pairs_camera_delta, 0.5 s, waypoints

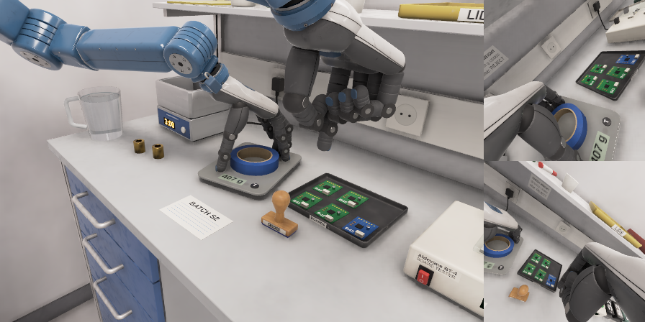R 119 -30 490, 3 88 48, 80 -31 52, 0, tips 30 62 114, 24 68 177, 9 62 105, -14 57 94, -32 55 85. L 29 -7 795, 1 89 45, -92 18 -34, 136, tips 21 15 176, 30 -143 179, 6 -147 178, -18 -142 173, -39 -142 149. Camera 384, 1 -90 -44

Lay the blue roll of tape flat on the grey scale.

R: position x=+0 y=+0 z=+0 thumb thumb_x=+0 thumb_y=+0 thumb_z=+0 index index_x=+0 index_y=-1 index_z=+0 middle middle_x=+0 middle_y=+0 middle_z=+1 ring ring_x=+0 ring_y=+0 ring_z=+0 little little_x=+0 little_y=-1 little_z=+1 | L: position x=-1 y=+3 z=+1 rotation rx=-0.1 ry=-0.1 rz=+0.2 grip=-34 thumb thumb_x=+0 thumb_y=-28 thumb_z=+5 index index_x=+0 index_y=+9 index_z=+2 middle middle_x=+0 middle_y=+10 middle_z=+1 ring ring_x=+0 ring_y=+0 ring_z=+0 little little_x=+0 little_y=-1 little_z=-1
